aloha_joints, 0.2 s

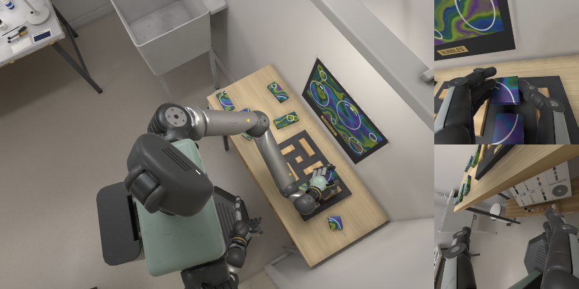R joints -47 16 -10 122 -37 -17 132, 240 -19 -2, 44 72 -53, 33 -68 -66, 126, tips 0 -75 145, 23 74 147, 0 74 147, -23 74 147. L joints 56 7 -105 79 36 -95 153, 625 16 69, 78 38 -50, 25 -92 -30, 39, tips 0 30 145, 23 -26 146, 0 -27 146, -23 -31 147. Torso joints 838. Base. Camera 184 -127 1221, 1 34 -94, 96 -27 -9
[0.971, 0.117, -1.838, 1.370, 0.624, -1.650, 2.667, 0.31, 0.000, 0.030, 0.145, 0.023, -0.026, 0.146, 0.000, -0.027, 0.146, -0.023, -0.031, 0.147, -0.825, 0.272, -0.170, 2.136, -0.649, -0.295, 2.299, 1.00, 0.000, -0.075, 0.145, 0.023, 0.074, 0.147, 0.000, 0.074, 0.147, -0.023, 0.074, 0.147, 0.838, 0.000, 0.000, 0.000]

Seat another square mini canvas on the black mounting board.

[0.970, 0.121, -1.852, 1.369, 0.625, -1.623, 2.669, 0.27, 0.000, 0.026, 0.144, 0.023, -0.025, 0.146, 0.000, -0.026, 0.146, -0.023, -0.026, 0.146, -0.825, 0.272, -0.170, 2.136, -0.649, -0.296, 2.299, 1.00, 0.000, -0.075, 0.145, 0.023, 0.074, 0.147, 0.000, 0.074, 0.147, -0.023, 0.074, 0.147, 0.838, 0.000, 0.000, 0.000]
